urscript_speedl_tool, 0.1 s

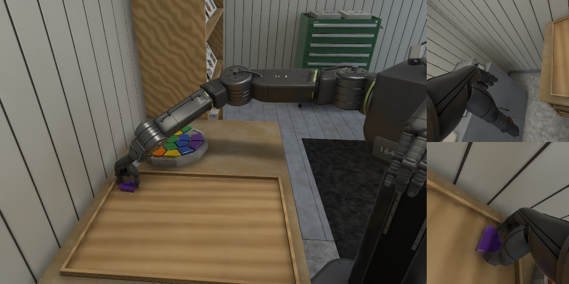R -266 564 716, 0 100 0, -93 0 37, 25, tips 13 12 105, 13 62 105, 5 37 59, -8 34 53, -18 33 48. L 274 246 341, 0 100 0, 77 0 64, 81, tips 13 10 103, 18 -89 104, 3 -90 105, -11 -90 102, -24 -88 86. Base. Camera 586, -1 51 86, 100 1 0

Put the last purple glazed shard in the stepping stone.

speedl(in_tool([-0.001, 0.000, -0.028, 0.00, 0.00, 0.00]), a=5) # right
rq_move(226) # right
set_thumb([0.000, 0.000, 0.000]) # right
set_index([0.007, -0.015, -0.001]) # right
set_middle([0.000, 0.000, 0.000]) # right
set_ring([0.000, 0.000, 0.000]) # right
set_little([0.000, 0.000, 0.000]) # right
speedl(in_tool([0.000, 0.000, 0.000, 0.00, 0.00, 0.00]), a=5) # left
rq_move(0) # left
set_thumb([0.000, 0.000, 0.000]) # left
set_index([0.000, 0.000, 0.000]) # left
set_middle([0.000, 0.000, 0.000]) # left
set_ring([0.000, 0.000, 0.000]) # left
set_little([0.000, 0.000, 0.000]) # left
set_base([0.000, 0.000, 0.00])
